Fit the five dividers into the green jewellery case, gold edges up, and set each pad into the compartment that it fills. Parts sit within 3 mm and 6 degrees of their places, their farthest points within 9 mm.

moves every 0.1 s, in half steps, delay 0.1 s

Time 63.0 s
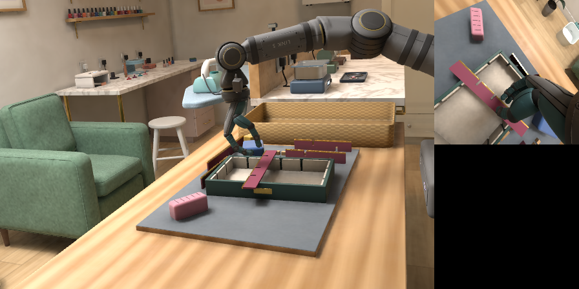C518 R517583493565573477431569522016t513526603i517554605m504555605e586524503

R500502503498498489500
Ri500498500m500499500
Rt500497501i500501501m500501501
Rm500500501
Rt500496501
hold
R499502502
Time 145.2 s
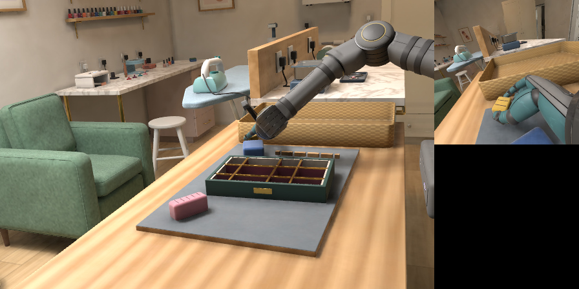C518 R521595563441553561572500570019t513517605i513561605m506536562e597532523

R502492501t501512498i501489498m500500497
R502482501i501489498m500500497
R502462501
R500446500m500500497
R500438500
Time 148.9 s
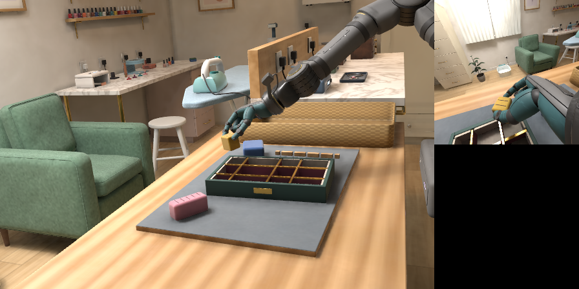C518 R504578507440563450443510582019t513518605i513560605m506538553e616509521

R474508434501450496500
R473510435501450496500
R473512435501450496500
R475512437501452496500
R477512441501456496500
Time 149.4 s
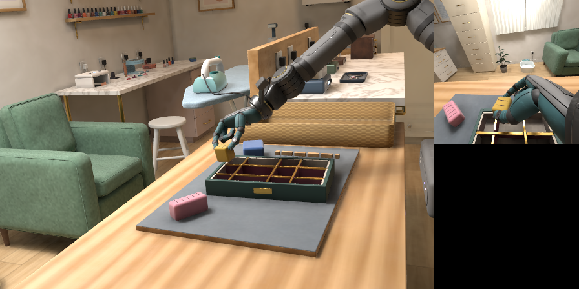C518 R500580493463565433419512557019t513518605i513560605m506538553e607509515

R483510455501466496500
R488508469501476496500e469510477
R495504484501488498500e484504485
hold
hold
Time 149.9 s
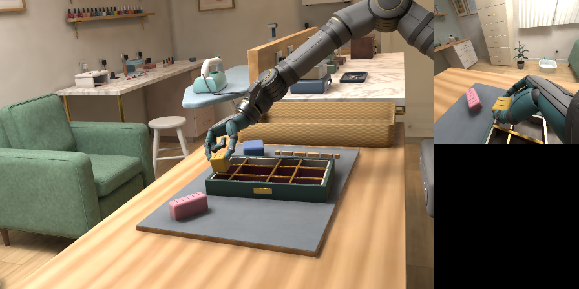C518 R497583483481566427408514536019t513518605i513560605m506538553e599512510

hold
hold
R499506502498500499500
R500512500
R500518500
R500518500497498500500
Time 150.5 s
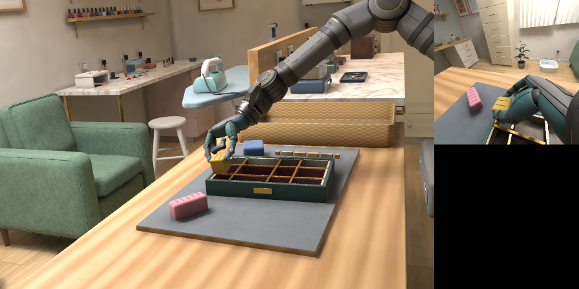C518 R497583483482566427408514536019t513518605i513560605m506538553e599512510

R499516502496498505500
R499514502494500511500
R503516502490500520500
R509518504485500526500
R510518507485500526500
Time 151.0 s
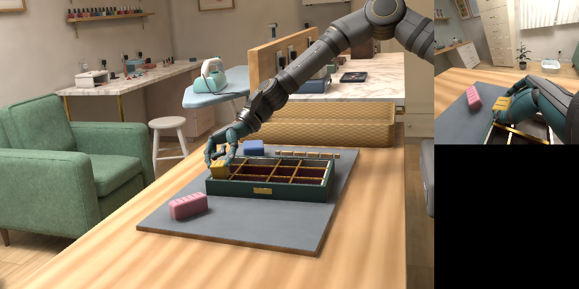C518 R497587483479563425407511535019t513518605i513560605m506538553e599517515

R507518508489500519500
R505518504493500512500
R503520502496500509500
hold
R502510501
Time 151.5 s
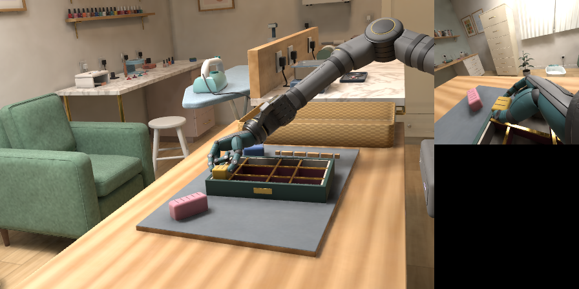C518 R498590484472554421406501534019t514518605i513560605m506538553e605532528

hold
hold
hold
R500502500t500509498i501492498
Rt500503500i500497500
Rt500499500i500501500
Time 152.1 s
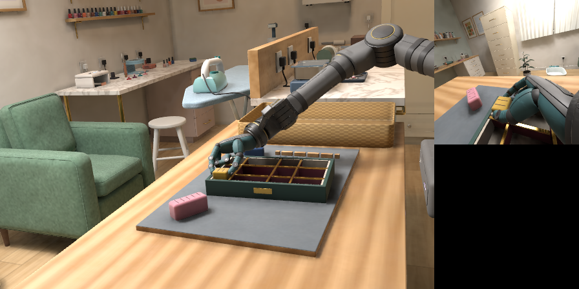C518 R498591484471553420406500534019t514518605i513560605m506538553e605534530

R500498500t500499500i500501500
R500488500t500498500i500502500
R500478500t500498500i500502500
R503470500t500496500i500504500
R507472498500500497500i500503500
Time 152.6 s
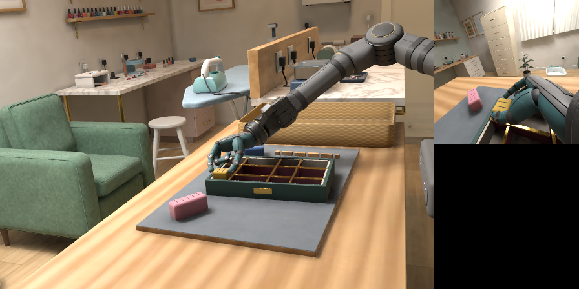C518 R498590484471553420406500535023t514515605i513563605m506538553e605533529

R516478495500500493500t499498500m500499504
R527488490500500490500m500500505
R533494489501500488500m500501506
R529500491502500491500m500500505
R519506494502500494500t500501500m500500504
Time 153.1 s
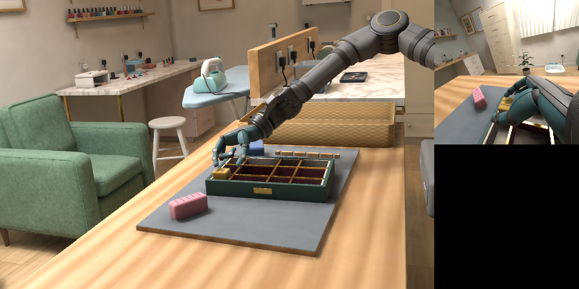C518 R502586482474555421406505535027t513512605i513566605m506538558e607526528

R510514497m500499503
R503520500
R500524500m500500502
R500524500
R500522500
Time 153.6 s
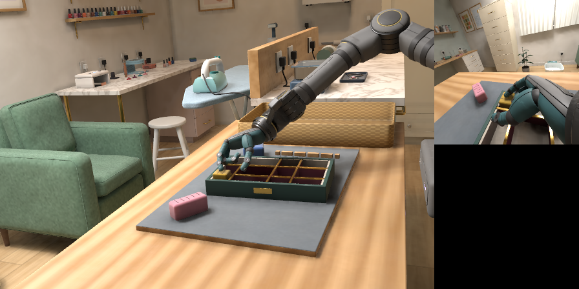C518 R504590482475556421406507535026t513513605i513565605m506537562e608526528

hold
hold
hold
R498494499
R498482496500502497500i498501500
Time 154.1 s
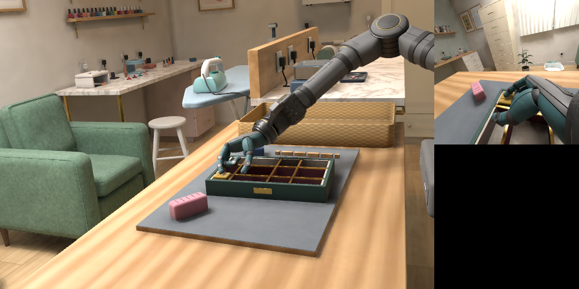C518 R504591482474556421406506535026t513513605i514565605m506537563e608529529

R493468490500506497500i497501500
R487458480500514500500i499500500
R475466467503526502500
R466478455503536502500
R459490447506544502500i501500500e474586515
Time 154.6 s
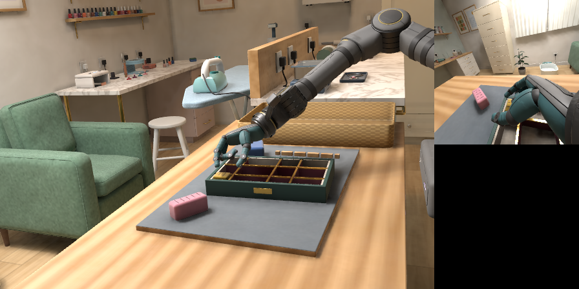C518 R501585478467556424410506543026t513513605i512566605m506537563e608526528

R456496445505548504500e456588499
R454504444505550504500e440582480
R454510444505550504500e427562458
R456516445506548502500
R461520449506546502500
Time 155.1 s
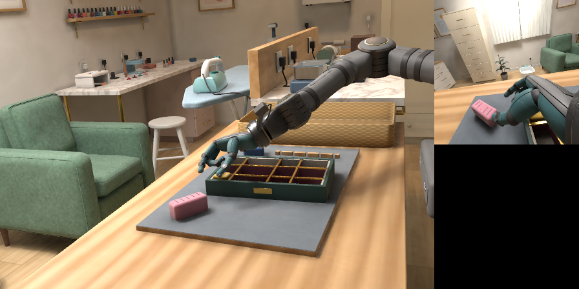C518 R492586467444558441429503570026t513513605i513566605m506537563e599541527

R470518460504536501500
R479516472503526502500
R488508486502514501500
hold
hold
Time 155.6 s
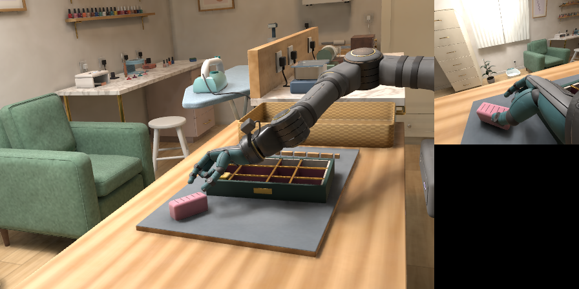C518 R486589461432559455445500583026t513513605i513566605m506537563e587546515

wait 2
R497504498
R489512494
R480522487
R475528484
R476528482
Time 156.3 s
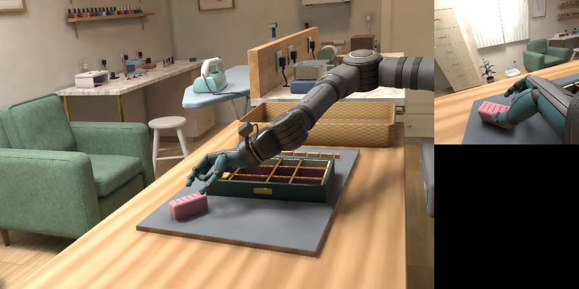C518 R484591460432559455445500584026t513513605i513566605m506537563e586547514

R481524486
R488514493
hold
hold
R500502500
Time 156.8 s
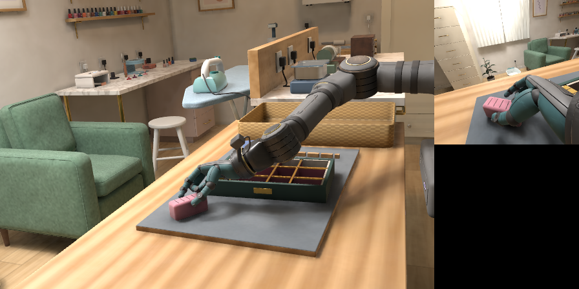C518 R481595457432559455445500583026t513513605i513566605m506537563e583549509

Rm499499500
hold
Rt500506500i500495500
hold
R500500500i500495500
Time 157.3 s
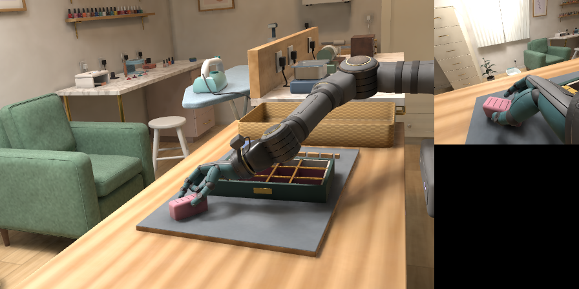C518 R481595457432559456445500584022t513515605i513564606m505536562e583549509

Rt500506500i500495500
Rt500500499i500494500m501501500
hold
Rt500505499i500497499
Rt500511498i500494498m500500499
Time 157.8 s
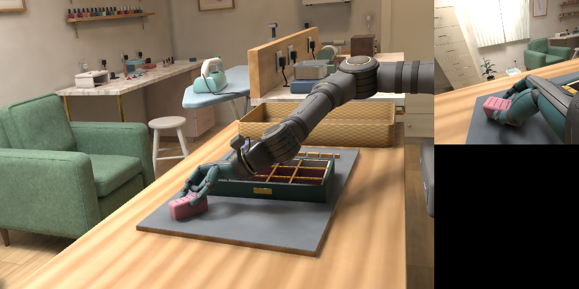C518 R481595457432559455445500583018t513517604i513558606m505537562e583549509

Rt501515497i501491497m500500497
Ri501490497
R502494501m500500497
R502482501m500500497e502500504
R500462503t500510498i501491498
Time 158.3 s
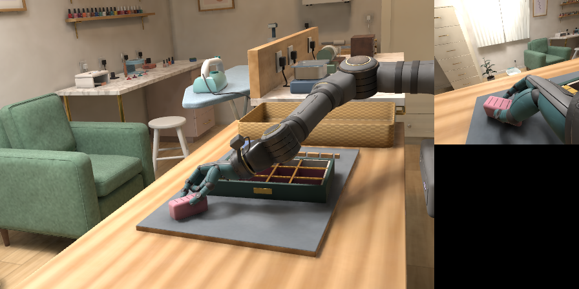C518 R481595457433559455445500583015t513520604i512559605m505537559e583549509

R499442502t500506499i501494499m500500497
R500436503t500505499i501495499
R500442500
R502460501
R500476500m500500501
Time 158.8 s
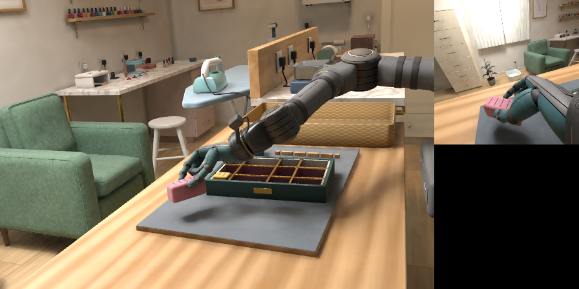C518 R481585457432559455445500584016t513520604i513559605m506537555e584545510

hold
hold
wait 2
R506496505500504500500
R511494508498510499500
R524488515498518496500
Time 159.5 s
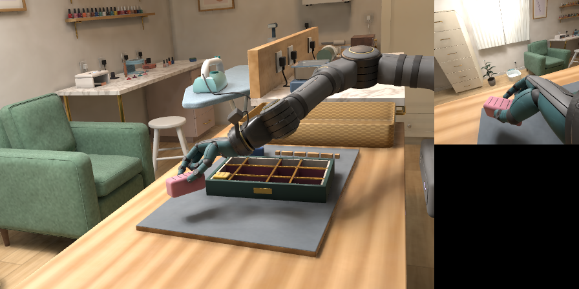C518 R481583457432559456445500584016t513520604i513559605m505537556e584543510

R536486522496528495500
R548482526496536495500e503490502
R555482531494542495500
R558484533494546495500t501507499i501494499
R559488534494546495500t501508499i501493499m500500499
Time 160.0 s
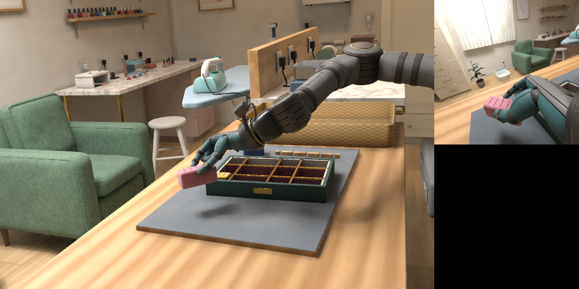C518 R488580461427560467462504592016t513520604i513559605m505537556e585541511

R559492534494546495500t501509499i501491499m500500498
R558496533494546495500t500510498i501490498
R558500533492548494500t500511498i501489498m500500498
R558502533491548496500t501511497m500501498
R558506533491548496500i501489497
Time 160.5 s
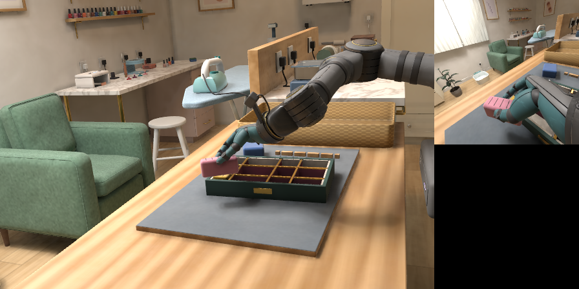C518 R499579469422561489493509599015t513520605i513559605m506537554e585540511

R557510534492546497500e500494497
R553514532492544497500e497484490
R549516529494538498500e498476489
R536512522496530499500e500478493
R525510516496522499500e500482493
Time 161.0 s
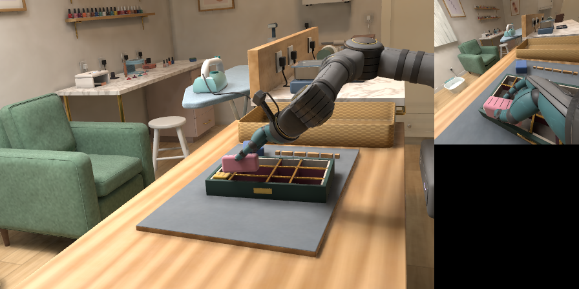C518 R510581476423562510524515596016t513520604i512559605m505538553e585538510

Rt500508499i501492499
R506502505t500505499i501495499m500500501
Rm500499502
hold
Rm500499502
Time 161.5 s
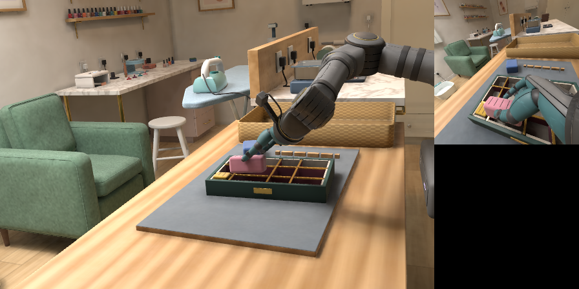C518 R514582478424563516534517593016t513520605i512559605m505538554e585536509

hold
R502504501
R502510501502500501500e500494497
R502516501e499492494
R502518501e499488492
R500518503503500500500e497490490
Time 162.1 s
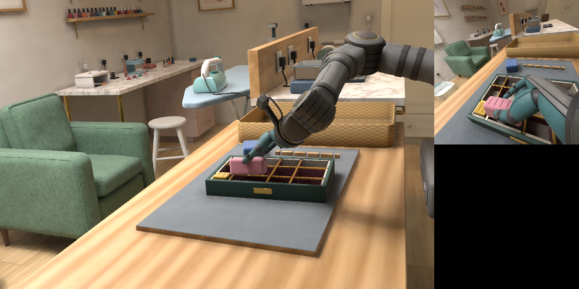C518 R514584478424562517533516593016t513519604i512559605m505537555e585535508

R499514504507500500500e497486488
R497512500514500501500e490482473
R498512496523500502500e483480455
R500516493524500501500e483482452
R500520493520500500500t500506499m500500501e485486456
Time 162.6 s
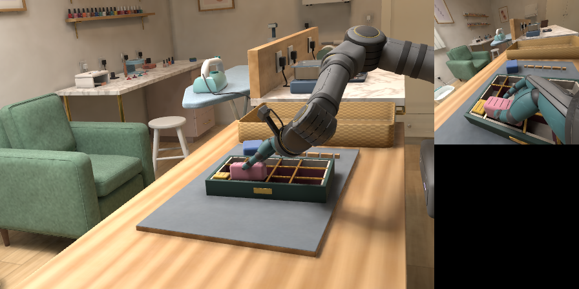C518 R514587478423560522533508594016t513520604i512559605m505537555e583532504

R501524496513500500500t500507499i501493499e488494466
R500524497508500499500t500506499i501495499e491498476
R501520498i501494499e493500482
R500512500503500500500t500508499i501493499m500500499
Rt500506499i501494499
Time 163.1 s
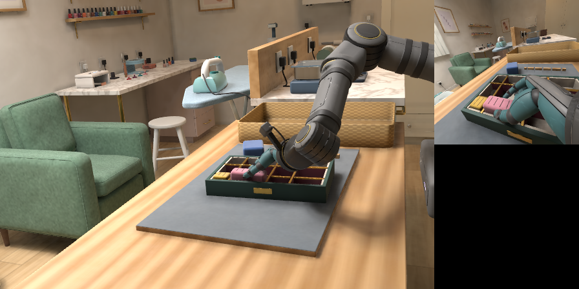C518 R514591477423558527533500594016t513519604i513559605m505537556e581531497

Rt500508499i501493499
Rt500509498i501492498m500501499
Rt499506499i500495499
Rt500504499i500496499
R499502502t500501500i500499500m500499500
Rt500499500i501500500m500499501e500492493
Rt500499500i500501500
R499496502t500498500i500502500e504480488
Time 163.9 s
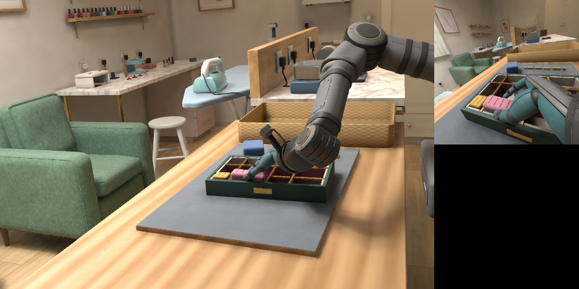C518 R514592477423558527533499594017t513519605i513560605m505537555e581531496

R500486503t500497500i500502500
R500474503t500496500i500504500
R500470497497500500500i500503500m500500501
R497474490496500502500m500500504
R494482478492500504500m500500505
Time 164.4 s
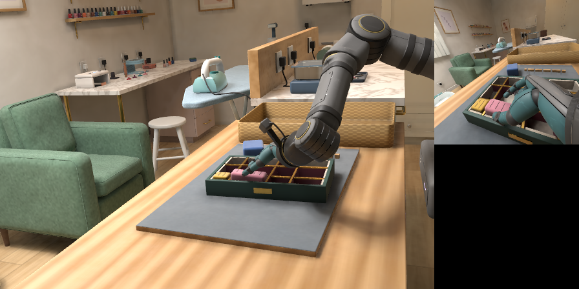C518 R514588477423558527533500594023t513515605i513564605m505537556e582527495

R490492470489500504500m500500505
R490500473489500504500
R493508480m500500502
R497516490496500502500
R500522497
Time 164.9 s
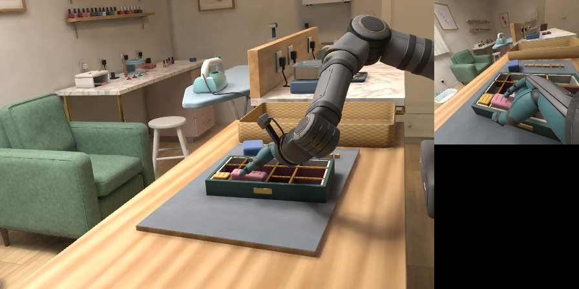C518 R512588472422558524533506594024t513514605i513564605m505536562e581527493

R500524500
R502522501
Ri499500500
R500508503
hold
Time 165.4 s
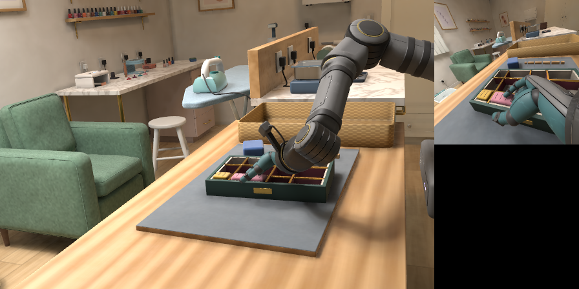C518 R512591471421557524533507594023t513514605i514564605m505536562e580529493

R499506502i498501500
Ri497501500
hold
R499500502
R500490500i497501500
R502484501500500500500
R502486501i497501500
Ri500501500
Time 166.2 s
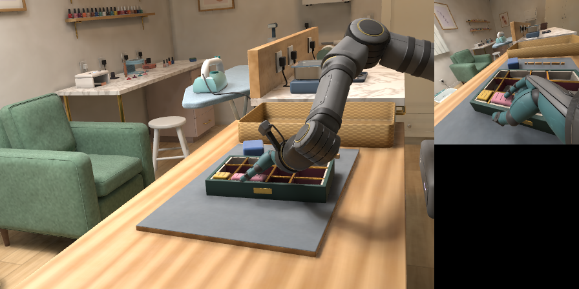C518 R512590471422557524533506594024t513514605i512564605m505536562e580528493

Ri501500500
hold
hold
R501488506500498500500t500495500i501505500
R502476514500492500500t500489500i501511500
R503470530500482500500t500485500i500514500
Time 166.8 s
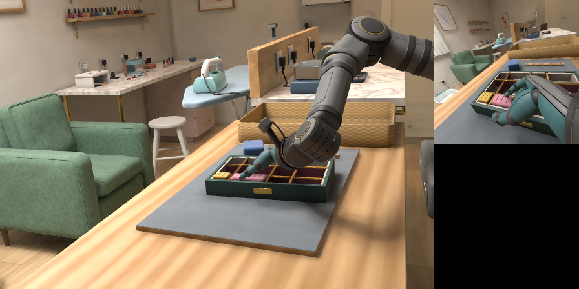C518 R512588471421557524533506594027t513512605i513567605m505536562e581527493

R505472544500472500500
R508478560500462500500e556454572
R510484570500456500500e572450581
R511486576501452498500e584450582
R511488576503452500500
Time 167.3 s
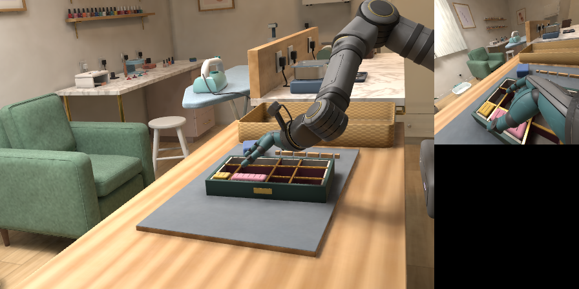C518 R513584481418557506511506599047t513499605i512579605m505536562e589519504

R511488576503450500500
R508490576503450500500
R508492576501450498500
R508494576501450498500
R508496576502450501500e591494548
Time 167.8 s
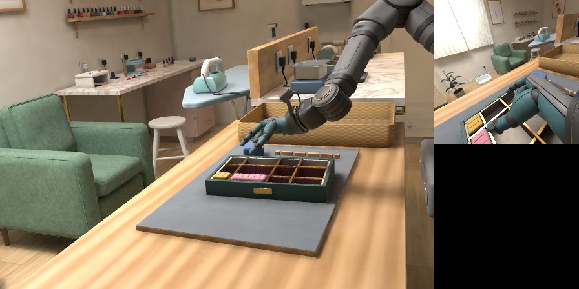C518 R515582495421558478476504597047t513498605i512579605m505536562e608510517

R508498576502450501500e587508550
R508500576502450501500e581524552
R508500576502450501500e575534550
R507502575500450500500e566548552
R507504575502450501500
